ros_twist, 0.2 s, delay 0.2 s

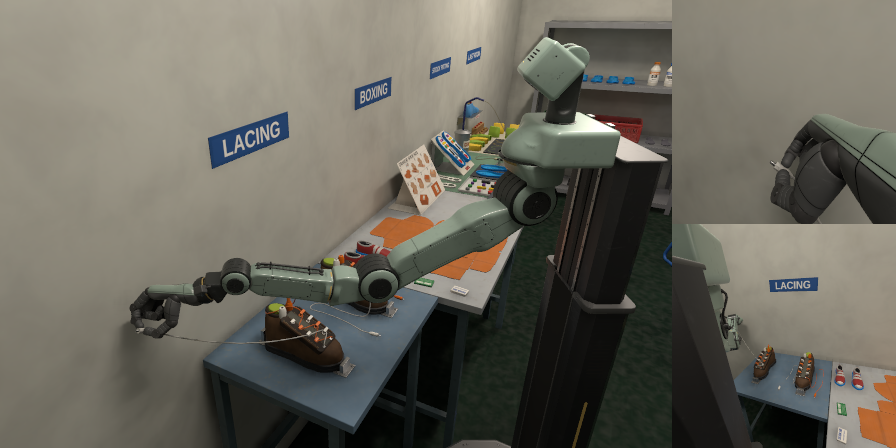R 996 164 293, 52 46 -72, 83 -46 30, 0, tips 24 43 129, 25 66 131, 8 54 75, -14 51 67. Base. Camera 508 1066 1002, 2 -90 -43, -100 -2 -1

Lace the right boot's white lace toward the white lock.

twist: {linear: {x: -0.015, y: -0.086, z: 0.119}, angular: {x: 0.09, y: -0.11, z: -0.09}}
gripper: {position: 0.000}
thumb: {thumb_x: 0.000, thumb_y: 0.000, thumb_z: 0.000}
index: {index_x: 0.000, index_y: 0.000, index_z: 0.000}
middle: {middle_x: 0.000, middle_y: 0.000, middle_z: 0.000}
ring: {ring_x: 0.000, ring_y: 0.000, ring_z: 0.000}
cmd_vel: {linear: {x: 0.000, y: 0.000}, angular: {z: 0.00}}
